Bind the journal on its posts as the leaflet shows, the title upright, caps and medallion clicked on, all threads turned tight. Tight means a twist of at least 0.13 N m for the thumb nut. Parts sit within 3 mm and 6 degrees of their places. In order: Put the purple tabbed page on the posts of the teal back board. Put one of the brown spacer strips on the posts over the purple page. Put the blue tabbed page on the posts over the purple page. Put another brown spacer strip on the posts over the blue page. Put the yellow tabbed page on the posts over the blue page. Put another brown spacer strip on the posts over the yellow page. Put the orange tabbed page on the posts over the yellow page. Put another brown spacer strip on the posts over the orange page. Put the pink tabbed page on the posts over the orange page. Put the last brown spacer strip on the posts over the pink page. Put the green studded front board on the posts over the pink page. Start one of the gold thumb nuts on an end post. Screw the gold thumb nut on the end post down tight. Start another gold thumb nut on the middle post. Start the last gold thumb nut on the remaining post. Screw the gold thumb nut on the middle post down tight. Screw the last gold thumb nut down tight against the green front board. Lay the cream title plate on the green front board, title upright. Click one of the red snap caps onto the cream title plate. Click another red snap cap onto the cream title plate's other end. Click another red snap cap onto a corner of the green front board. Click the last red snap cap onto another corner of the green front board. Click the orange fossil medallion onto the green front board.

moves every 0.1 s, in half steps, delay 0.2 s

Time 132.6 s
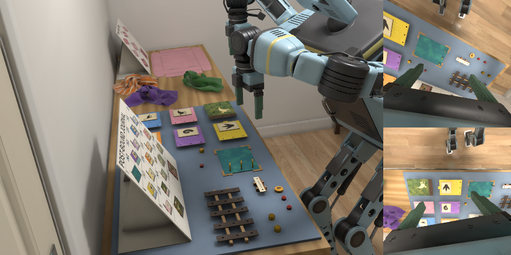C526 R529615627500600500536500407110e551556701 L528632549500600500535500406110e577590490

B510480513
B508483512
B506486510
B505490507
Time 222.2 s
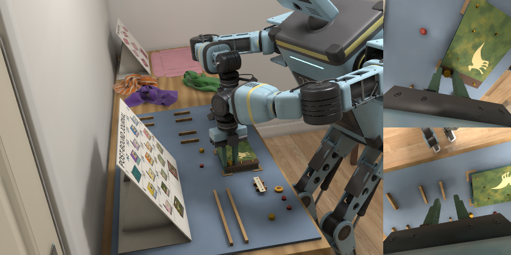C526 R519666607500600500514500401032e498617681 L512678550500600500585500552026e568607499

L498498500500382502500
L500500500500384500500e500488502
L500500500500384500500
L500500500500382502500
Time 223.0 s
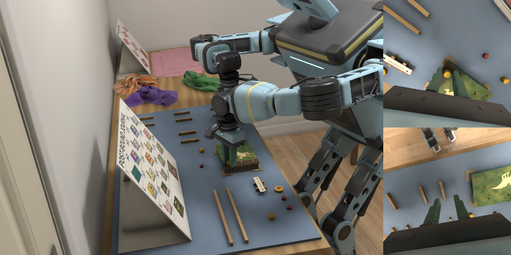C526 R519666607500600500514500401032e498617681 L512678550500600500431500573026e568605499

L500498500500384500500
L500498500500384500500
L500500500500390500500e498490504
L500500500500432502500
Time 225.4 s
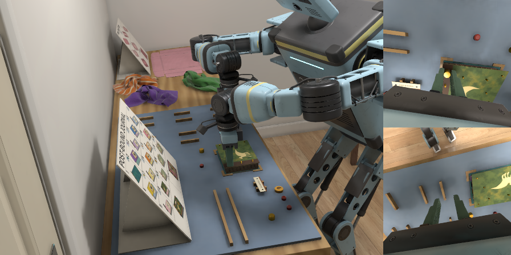C526 R519666607500600500514500401032e498617681 L512678550500600500505500600016e568606499

L500502500498598500500
L500502500500614498500
L500502500500618498500
L500502500500616500500
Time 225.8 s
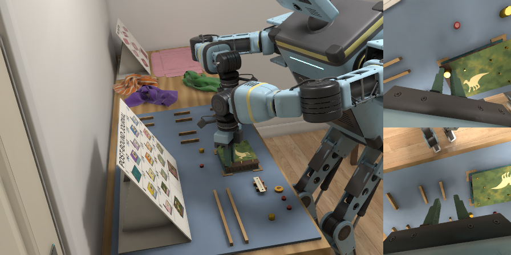C526 R519666607500600500514500401032e498617681 L512678550500600500566500575016e568607499

L500502500500612500500e500500500
L500502500500588498500
L500502500500558500500
L500502500500542500500
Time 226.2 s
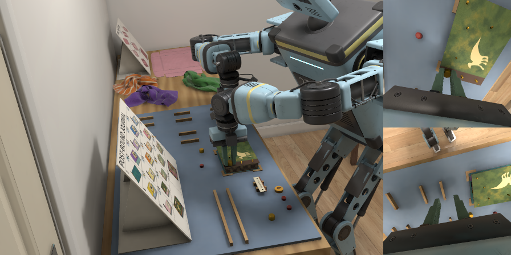C526 R519666607500600500514500401032e498617681 L512678550500600500600500505016e568608499

L500502500500538500500
L500502500500538500500
L500502500500540500500
L500502500500564498500
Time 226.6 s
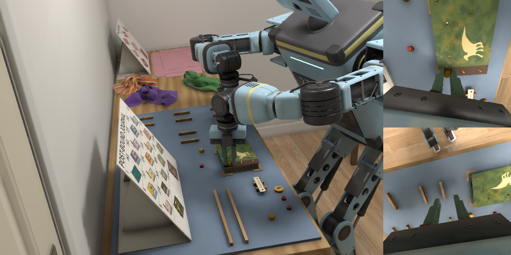C526 R519666607500600500514500401032e498617681 L512678550500600500598500478016e568608499

L500502500500596498500
L500502500500612500500e500500500
L500502500500616500500
L500502500500618498500
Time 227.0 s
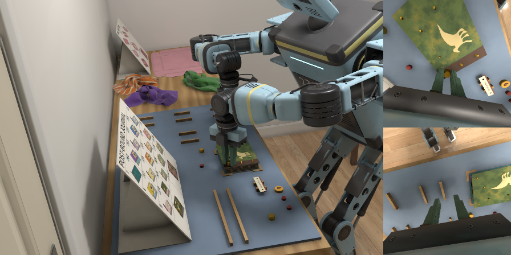C526 R519666607500600500514500401032e498617681 L512678550500600500562500421016e568609499

L500502500500618498500
L500502500500618500500
L500502500500610500510e500498500
L500502500500538500500
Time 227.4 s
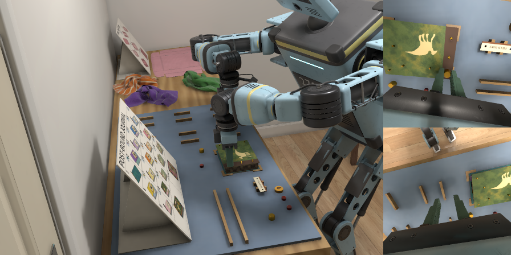C526 R519666607500600500514500401032e498617681 L512678550500600500478500403016e569610498

L500500500500448500500
L500498500500400500500
L500498500500388500500
L500500500500388500500e500494500
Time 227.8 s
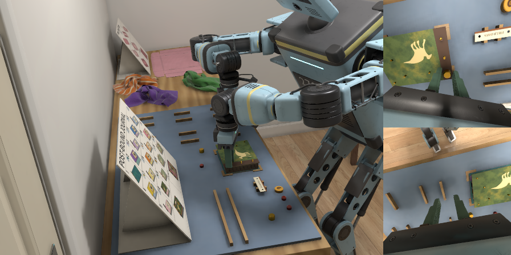C526 R519666607500600500514500401032e498617681 L512678550500600500494500400026e568610499

L500500500500388502500
L500500500500388502500
L500500500500388500500
L500500500500388500500e496494504
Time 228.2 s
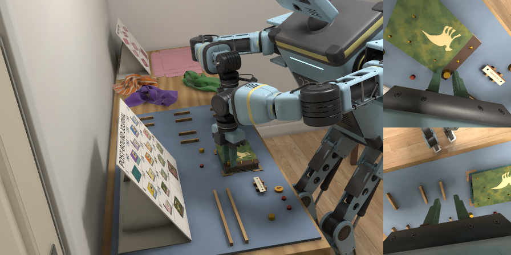C526 R519666607500600500514500401032e498617681 L512678550500600500571500430026e568609499

L500500500500388500500
L500500500500388500500
L500500500500388502500
L500500500500388502500e498494502
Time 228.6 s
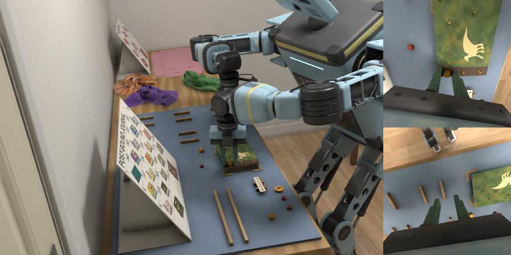C526 R519666607500600500514500401032e498617681 L512678550500600500600500507026e568608499

L500500500500388500500
L500500500500388500500
L500500500500388502500
L500500500500388502500e498492502
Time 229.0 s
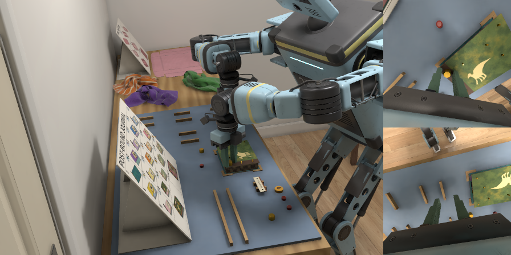C526 R519666607500600500514500401032e498617681 L512678550500600500561500580026e568608499

L500498500500388500500
L500498500500388500500
L500500500500388500500
L500502500500388500500e500490502
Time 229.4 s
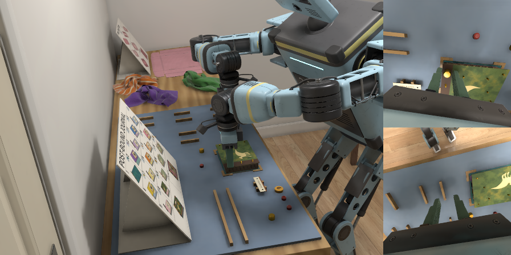C526 R519666607500600500514500401032e498617681 L512678550500600500491500600026e568606499

L500502500500388500500
L498498500500388502500
L500500500500394500483
L500500500500464500500
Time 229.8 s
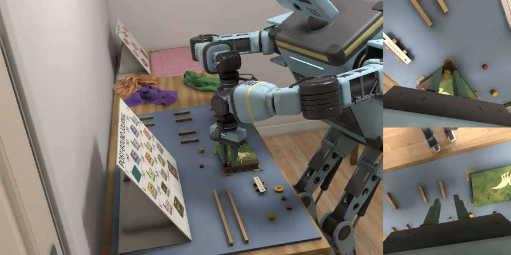C526 R519666607500600500514500401032e498617681 L512678550500600500413500550026e568605500

L500500500500554500500
L500500500500600500500e500500500
L500500500500612500500
L500500500500614500500
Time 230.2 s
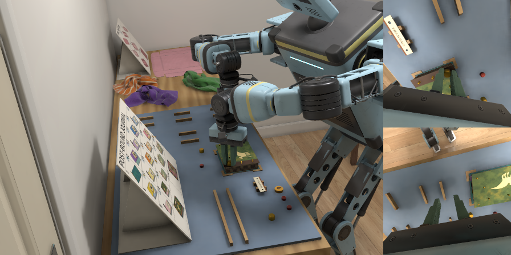C526 R519666607500600500514500401032e498617681 L512678550500600500424500564016e568605499

L500500500500612498500
L500500500498612498500
L500500500500612500500
L500502500500612500500e502500498
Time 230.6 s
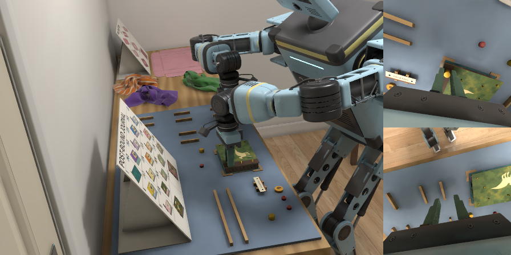C526 R519666607500600500514500401032e498617681 L512678550500600500498500600016e568607499

L500502500500612500500
L500502500500612500500
L500502500500612498500
L500502500500612498500
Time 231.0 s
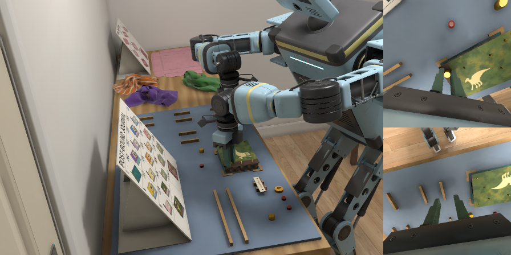C526 R519666607500600500514500401032e498617681 L512678550500600500574500567016e568608499

L500502500500612500500e500500500
L500502500500612500500
L500502500500614500500
L500502500500614498500
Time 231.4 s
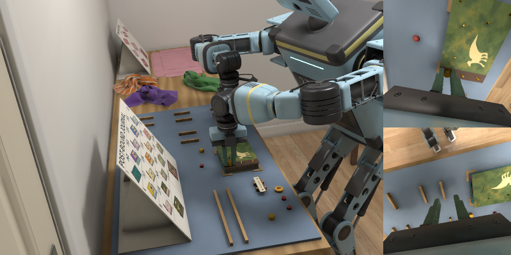C526 R519666607500600500514500401032e498617681 L512678550500600500599500489016e568608499

L502502500500610498500
L500500500500486500500
hold
hold
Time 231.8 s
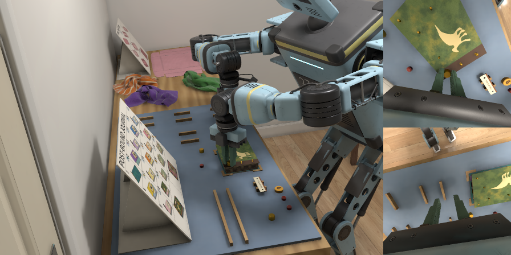C526 R519666607500600500514500401032e498617681 L512678550500600500581500442016e568609499

hold
hold
L500500500500520500500
L500500500500540500500
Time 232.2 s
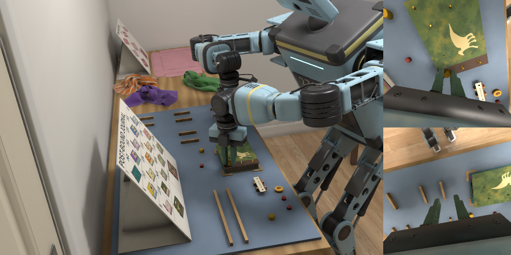C526 R519666607500600500514500401032e498617681 L512678550500600500589500454016e568610499

L500500500500546500500
L500500500500542500500
L500500500500534500500e500494500
L500500500500524500500
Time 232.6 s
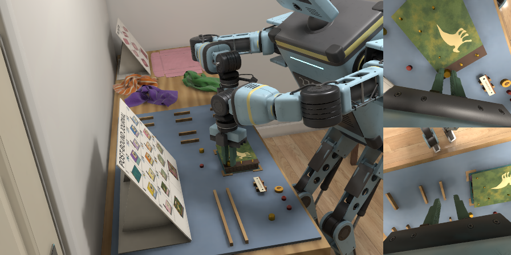C526 R519666607500600500514500401032e498617681 L512678550500600500571500430016e568610499

L500500500500514500500
hold
hold
R496502496500484500500 L500500500500502500510
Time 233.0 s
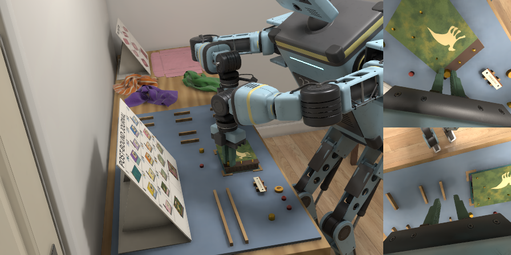C526 R519666607500600500514500401032e498617681 L512678550500600500563500422016e568609499

R492502495500470500500
R485504489500466500500 L500496500
R479506484500464500500 L500490498500496500500
R472510480500464500500 L503482490500472500500
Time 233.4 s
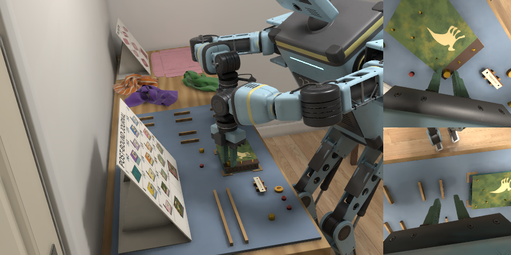C526 R517667606500600500532500405032e498618680 L512678550500600500562500422026e568609499

R466512477500464500500 L508476479500448500506
R462512473500464500500 L515480465500438500500
R461510471500464500500 L520488448500436500500
R462510473500466500500e498498478 L528496425500436500500
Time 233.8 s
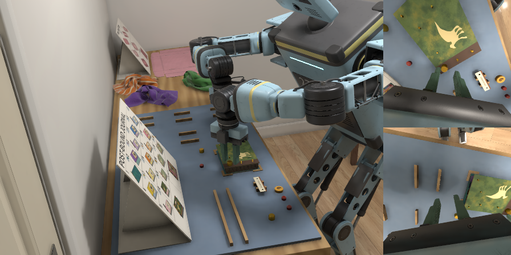C526 R510669601501600500556500417032e497619677 L514674546500600500584500446032e571607495

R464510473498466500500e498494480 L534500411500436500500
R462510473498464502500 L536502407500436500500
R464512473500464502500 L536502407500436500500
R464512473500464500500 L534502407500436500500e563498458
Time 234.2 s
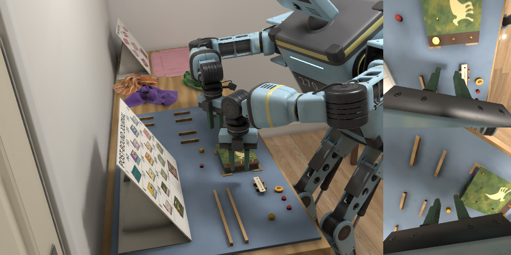C526 R502671595500600500576500436032e497619672 L520673528500600500600500492032e584606484

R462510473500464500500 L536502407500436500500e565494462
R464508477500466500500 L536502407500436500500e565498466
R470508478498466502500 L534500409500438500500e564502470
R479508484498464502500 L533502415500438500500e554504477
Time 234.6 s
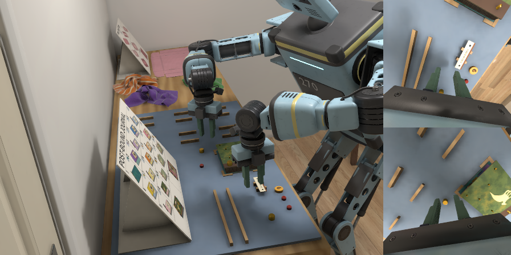C526 R494674589501600501591500458032e496619666 L528673507499600500592501540032e598606476

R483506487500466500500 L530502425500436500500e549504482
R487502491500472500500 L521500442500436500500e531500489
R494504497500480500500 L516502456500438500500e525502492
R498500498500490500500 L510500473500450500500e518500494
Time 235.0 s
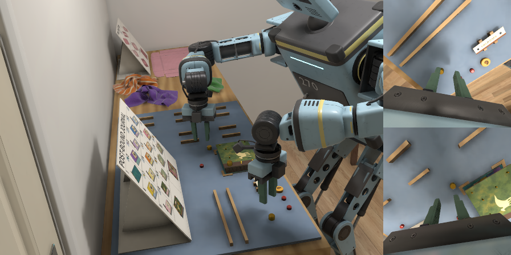C526 R490675587500600501598500482032e496620663 L534674491500600500562500578032e608606472

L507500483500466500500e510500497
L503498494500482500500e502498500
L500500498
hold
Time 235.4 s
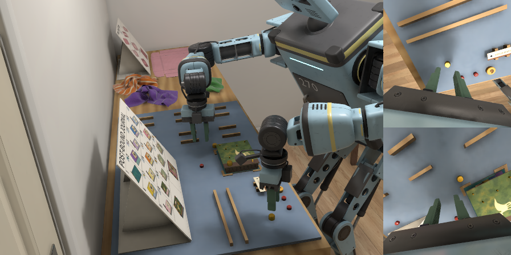C526 R489675586500600500599500487032e496619663 L536674487499600500538500593032e611606471

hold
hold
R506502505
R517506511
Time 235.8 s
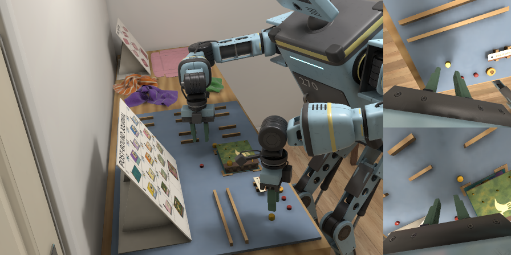C526 R490675586500600501599500486032e496619663 L536674486499600500538500593032e611606471

R530514518498500502500
R540518525
R542518526
R536516521
